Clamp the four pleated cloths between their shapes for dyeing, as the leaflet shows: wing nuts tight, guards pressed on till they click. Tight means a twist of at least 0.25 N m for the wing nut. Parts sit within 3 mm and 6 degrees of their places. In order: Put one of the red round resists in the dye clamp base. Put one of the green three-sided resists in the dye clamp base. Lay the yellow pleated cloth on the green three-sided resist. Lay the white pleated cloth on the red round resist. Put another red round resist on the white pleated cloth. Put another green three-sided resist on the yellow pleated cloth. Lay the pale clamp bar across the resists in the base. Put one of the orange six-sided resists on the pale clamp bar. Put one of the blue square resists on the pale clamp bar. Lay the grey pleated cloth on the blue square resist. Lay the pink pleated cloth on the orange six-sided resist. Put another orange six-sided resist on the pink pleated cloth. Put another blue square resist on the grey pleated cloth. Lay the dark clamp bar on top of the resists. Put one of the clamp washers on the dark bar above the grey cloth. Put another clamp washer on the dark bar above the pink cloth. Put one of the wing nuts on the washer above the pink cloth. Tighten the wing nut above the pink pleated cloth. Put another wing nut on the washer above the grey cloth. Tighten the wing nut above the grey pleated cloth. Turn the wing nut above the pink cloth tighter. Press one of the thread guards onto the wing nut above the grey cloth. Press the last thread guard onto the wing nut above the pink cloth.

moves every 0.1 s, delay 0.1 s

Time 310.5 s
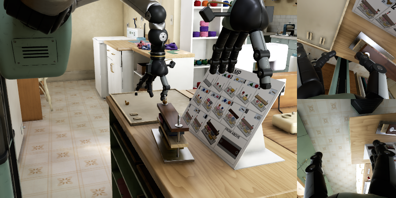C517 R552533398499600500470500595126t500425645i523574647m500574647r477574647e502454345 L515584532499600500562501421051t500533645i523398629m500465646r477398629e470475577

L514499488t500502500
L507500484t500504500
L500500481t500505500
L492499483t500506500
L486499486t500506500
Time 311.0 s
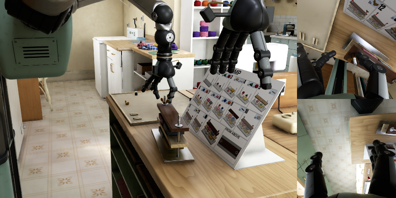C517 R552534398499600500470500595126t500425645i523574647m500574647r477574647e502454345 L518584524499600501562501422052t500534644i523398629m500465646r477398629e475475572

L481500492t500506500
L479500498
L480500507
L484499513
L491500518t500497500
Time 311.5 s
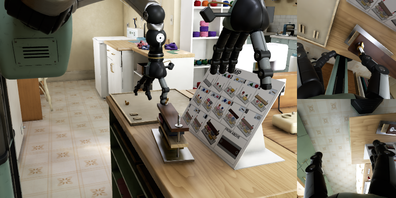C517 R552533398499600500470500595126t500425645i523574647m500574647r477574647e502454345 L510584524500600501562501422060t500543645i523398629m500465646r477398629e472475576

L497500519
L499500513t500494500
Lt500493500
Lt500493500
hold
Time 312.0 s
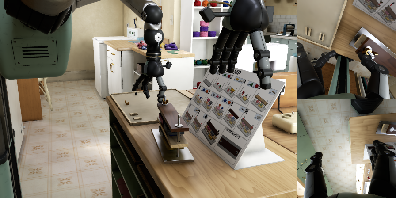C517 R552533398499600500470500595126t500425645i523574647m500574647r477574647e502454345 L509584529499600500562501421056t500538645i523398629m500465646r477398629e468475579

Lt500495500
L499498501t500497500m500501500
L498493503500499500500t500495500m500505500e498494500
L496488507500496500500t500493500m500508501e493492503
L491490522500487500500t500491500m500511500e481496513
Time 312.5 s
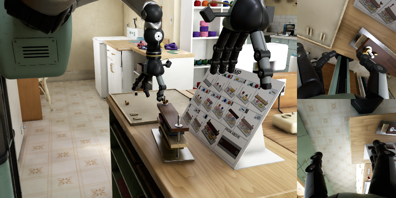C517 R552533398499600500470500595126t500425645i523574647m500574647r477574647e502454345 L508581530499600501564501423048t500534645i523398629m500468646r477398629e467473579

L483496538500478500500t500489500m500512500e469501521
L477502550501472501500t500488500m500512500e462509526
L475507554501469501500t500497499i500501500m500504499r500500501e458513526
L476510555500468501500t500494498i500503502m500509497r500503502e457514523
L476510555501468501500t500498500i500499499m500501500r500499500e458515519
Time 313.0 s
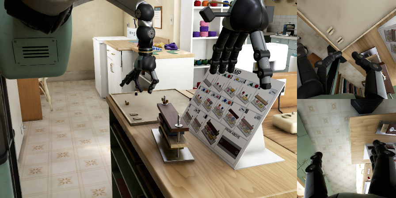C517 R552533398499600500470500595126t500425645i523574647m500574647r477574647e502454345 L498583556497600501593503465024t500523644i523399630m500481646r477398630e445478593

L476510555501468502500t500500501i500498499m500499501e461515515
L476511554500468502500t500498500i500499500m500502500r500499500e462514512
L476511555500468502500t500500501i500499500m500499501r500499500
L476512554500468502500t500499500e466521508
L477515553501470501500t500497499i500501500m500503499r500501501
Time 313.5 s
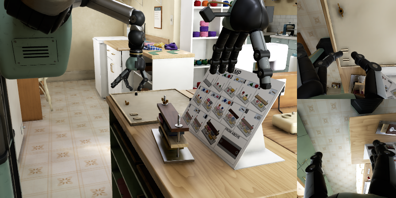C517 R552533398499600500470500595126t500425645i523574647m500574647r477574647e502454345 L485589586494600498597506524021t500521645i523398629m500482646r477398629e423487600

L478520549501472501500t500499500i500500499m500501500r500500499
L484524535500479501500t500498500i500499500m500502500
L491526521500487501500t500496499i500501501m500505499r500502502e502512501
L496521509501494500500t500499500i500499500m500499500r500498498e504511500
L498515502r500497498e503509500
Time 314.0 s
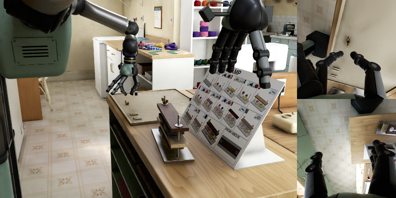C517 R552533398499600500470500595126t500425645i523574647m500574647r477574647e502454345 L478602603493600496583508555015t500518644i523398629m500486646r477400632e418495600

L499506499m500497501r500497497
hold
hold
hold
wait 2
L500499498
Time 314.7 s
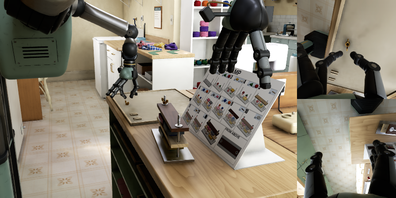C517 R552533398499600500470500595126t500425645i523574647m500574647r477574647e502454345 L478604603494600496583507555018t500519645i523397629m500483647r477398629e418496600

L501499498
L500499498
hold
hold
hold
L499505500500501500500
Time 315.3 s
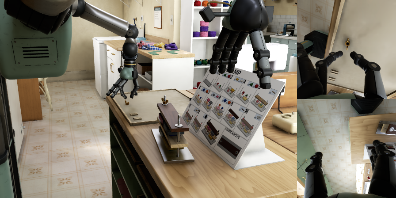C517 R552533398499600500470500595126t500425645i523574647m500574647r477574647e502454345 L479604602494600496583507555018t500519645i523397629m500483647r477398629e418496600

L498511500500501501500
Re502500502 L498516499e507509500
L499517499
L498513500
L499507500
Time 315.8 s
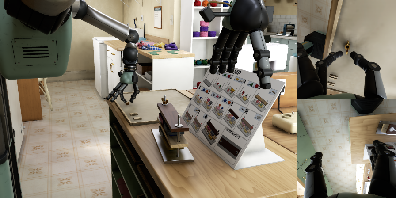C517 R552533398499600500470500595126t500425645i523574647m500574647r477574647e502454345 L478611602493600496584508554018t500519645i523397629m500483647r477398629e421499600

L500502499
hold
hold
hold
Lt500497500m500503500
Lt500496500m500505500
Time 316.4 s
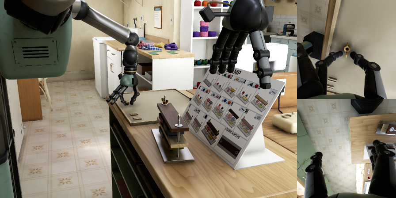C517 R552533398499600500470500595126t500425645i523574647m500574647r477574647e502454345 L478612602493600496584508554018t500518645i523397629m500483647r477398629e422499600

hold
Lt500496500m500505500
Lt500496500m500505500
Lt500496500m500505500
Lt500496500m500505500
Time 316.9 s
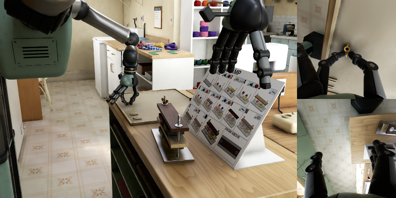C517 R552533398499600500470500595126t500425645i523574647m500574647r477574647e502454345 L478612602493600496584508554005t500513645i523397629m500490647r477398629e422499600

Lt500496500m500505500
Lt500496501
Lt500499499m500504498
Lt500496498i500502502m500509496r500503503
Lt500493496i500506505m500513493r500506505
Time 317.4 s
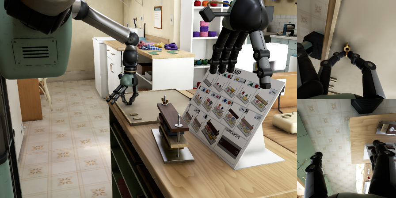C517 R552533398499600500470500595126t500425645i523574647m500574647r477574647e502454345 L478612602493600496584508554000t500511645i523397629m500493647r477398629e422499600

Li500508506
Lt500492497i500507506m500513494r500506505
Li500506505r500506505
Lt500492497i500507505r500507505
Lr500507505
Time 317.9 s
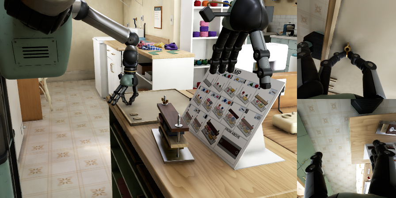C517 R552533398499600500470500595126t500425645i523574647m500574647r477574647e502454345 L478612602493600496584508554000t500510645i523407637m500494646r477407637e422499600

L499496499
L499489499i500505503r500506503
L500476497i500505503
L501463493500501500500
L504456483500502500500i500504502r500506503
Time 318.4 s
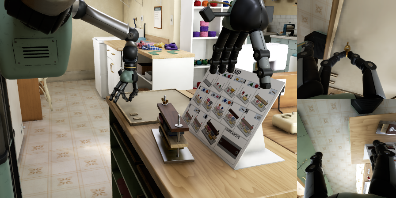C517 R552533398499600500470500595126t500425645i523574647m500574647r477574647e502454345 L479603601493600496584508554000t500510645i523415642m500494646r477415642e418497600

L510456468500503500500
L514464456500504500500i500502501r500506503
L517474448500504500500i500503501r500504502e523486498
L518481444500505501500e532485497
L519484443500505501500e539482494
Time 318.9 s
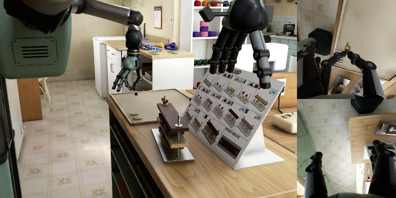C517 R552533398499600500470500595126t500425645i523574647m500574647r477574647e502454345 L487585575493600498588507547000t500510644i523420644m500494646r477422645e425491600

L518486443499505500500i500503501e541485491
L518487443499505500500e543479488
L517488443499505500500e547479483
L517487443500505500500e548484480
L518488443500505500500e548488477
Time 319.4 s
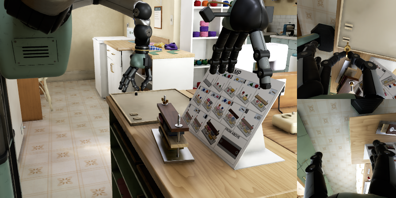C517 R552533398499600500470500595126t500425645i523574647m500574647r477574647e502454345 L496579547493600498592507539000t500510644i523422645m500494646r477422645e449481592

L518490444499505500500e548480469
L518489443499505500500e547477464
L518489444500505500500
L518489443499505499500
L518490443499505499500
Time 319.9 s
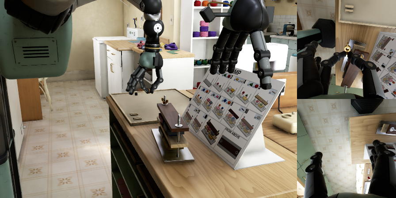C517 R552533398499600500470500595126t500425645i523574647m500574647r477574647e502454345 L507574516493600499595507530000t500510644i523422645m500494646r477422645e474472573

L518490445500505500500
L518490444500505500500e533493453
L517490444499504500500e528494452
L518490443499505499500e525496450
L517491444499505499500e522498448
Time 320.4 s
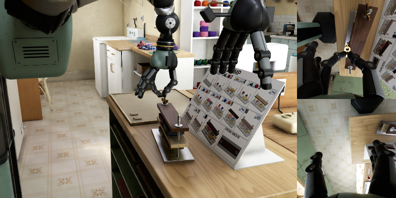C517 R552534398499600500470500595126t500425645i523574647m500574647r477574647e502454345 L517569485493600500597507522000t500510644i523422645m500494646r477422645e490469547

L517490445500505500500
L515492452500504500500
L513496458499504499500
L508501472499503499500
L503506488
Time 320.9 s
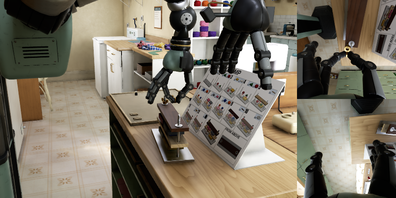C517 R552534398499600500470500595126t500425645i523574647m500574647r477574647e502454345 L525567460492600500599507514000t500510644i523422645m500494646r477422645e497470523

L500507497
hold
hold
hold
L499499500
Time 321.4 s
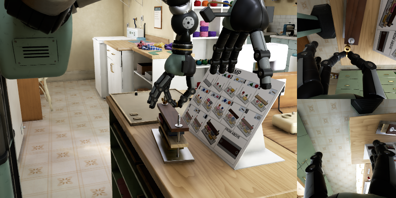C517 R552533398499600500470500595126t500425645i523574647m500574647r477574647e502454345 L525568459493600500599507514000t500510644i523422645m500494646r477422645e498471522

L502502501
L507507503
L508510503
L504510501
L500508500
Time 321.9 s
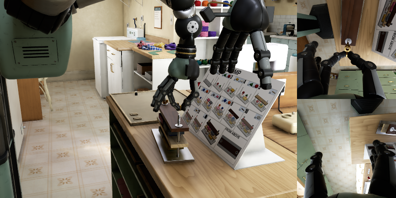C517 R552534398499600500470500595126t500425645i523574647m500574647r477574647e502454345 L529573460493600500599507514000t500510644i523422645m500494646r477422645e499473521

L498506500
L498504501
L498503501
L498503501
L499502501
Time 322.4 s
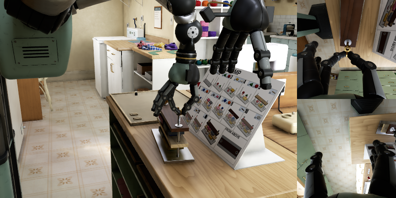C517 R552533398499600500470500595126t500425645i523574647m500574647r477574647e502454345 L528575460493600500599507514000t500510644i523422645m500494646r477422645e499475521

L499502501
hold
hold
hold
hold
L498500501
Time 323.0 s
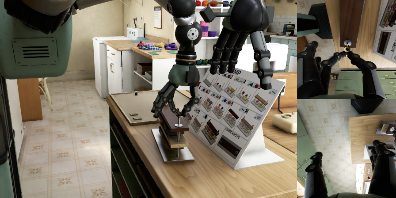C517 R552533398499600500470500595126t500425645i523574647m500574647r477574647e502454345 L528576460493600500599507514000t500510644i523422645m500494647r477422645e499476521

hold
L498499502
L498499502
L498499501
hold
